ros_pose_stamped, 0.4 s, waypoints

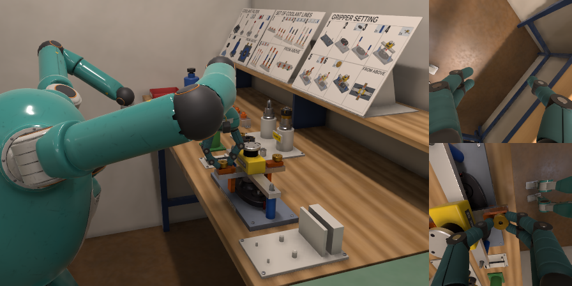R 474 -119 1021, 1 0 -100, -99 12 -1, 18, tips 0 -19 146, 12 16 146, -12 15 146. L 324 533 856, 18 30 -94, 74 58 33, 94, tips 0 56 146, 12 -54 147, -12 -55 147. Base. Camera 178 -997 1417, 28 89 -35, 95 -30 -1
right_pose: {position: {x: 0.4739, y: -0.1194, z: 1.0208}, orientation: {x: -0.663, y: 0.749, z: -0.004, w: 0.006}}
right_gripper: {position: 0.0177}
right_thumb: {thumb_x: 0.0000, thumb_y: -0.0191, thumb_z: 0.1456}
right_index: {index_x: 0.0115, index_y: 0.0159, index_z: 0.1459}
right_middle: {middle_x: -0.0115, middle_y: 0.0155, middle_z: 0.1456}
left_pose: {position: {x: 0.3244, y: 0.5328, z: 0.8564}, orientation: {x: 0.421, y: 0.890, z: 0.176, w: 0.019}}
left_gripper: {position: 0.0937}
left_thumb: {thumb_x: 0.0000, thumb_y: 0.0563, thumb_z: 0.1456}
left_index: {index_x: 0.0115, index_y: -0.0544, index_z: 0.1467}
left_middle: {middle_x: -0.0115, middle_y: -0.0547, middle_z: 0.1466}
base: {forward: 0.0000, left: 0.0000, turn_left: 0.000}

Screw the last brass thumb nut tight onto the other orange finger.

right_pose: {position: {x: 0.4731, y: -0.1199, z: 1.0186}, orientation: {x: -0.237, y: 0.972, z: 0.004, w: 0.000}}
right_gripper: {position: 0.0030}
right_thumb: {thumb_x: 0.0000, thumb_y: -0.0020, thumb_z: 0.1385}
right_index: {index_x: 0.0115, index_y: 0.0054, index_z: 0.1424}
right_middle: {middle_x: -0.0115, middle_y: 0.0060, middle_z: 0.1421}
left_pose: {position: {x: 0.3244, y: 0.5326, z: 0.8560}, orientation: {x: 0.421, y: 0.890, z: 0.176, w: 0.019}}
left_gripper: {position: 0.0942}
left_thumb: {thumb_x: 0.0000, thumb_y: 0.0566, thumb_z: 0.1455}
left_index: {index_x: 0.0115, index_y: -0.0542, index_z: 0.1466}
left_middle: {middle_x: -0.0115, middle_y: -0.0554, middle_z: 0.1465}
base: {forward: 0.0002, left: 0.0000, turn_left: 0.000}
